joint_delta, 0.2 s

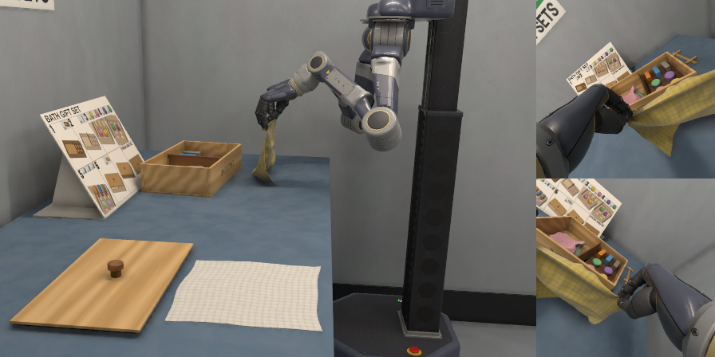R joints 5 13 -46 122 -21 -89 36, 432 -36 198, 24 6 -97, 97 1 24, 0, tips 15 35 124, 21 49 125, 7 46 125, -12 47 122, -28 49 110. L joints 77 41 -99 132 11 -78 46, 430 174 200, 23 -6 -97, -97 -1 -23, 0, tips 15 -53 119, 22 -56 126, 4 -56 127, -13 -47 121, -27 -49 109. Torso joints 635. Base. Camera 268 1873 475, 9 -96 -26, -100 -10 2

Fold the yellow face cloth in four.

R492540509523508467492500t504532484i497481490m497491495r500500500l500500500 L452512559522502466504500t504482489i498521490m501512494r500500500l500500500 B500500500
